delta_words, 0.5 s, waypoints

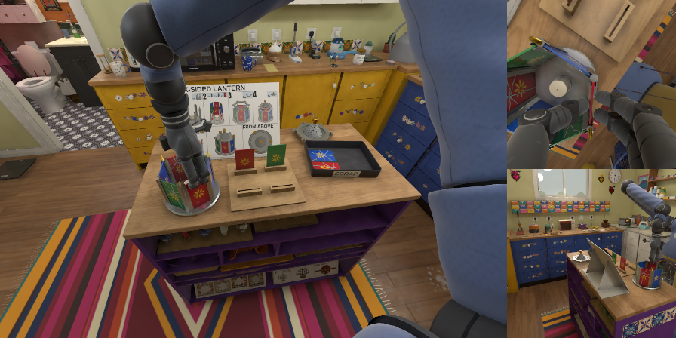R -175 412 403, 2 100 -4, 62 -4 -79, 7, tips 0 -15 176, 15 14 178, -15 14 178. Camera 555, 0 68 73, 100 0 0

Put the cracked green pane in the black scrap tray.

R left 20 up 53 near 3 tipaway 1 cw 17 open 16t500492501i500508500m500508500
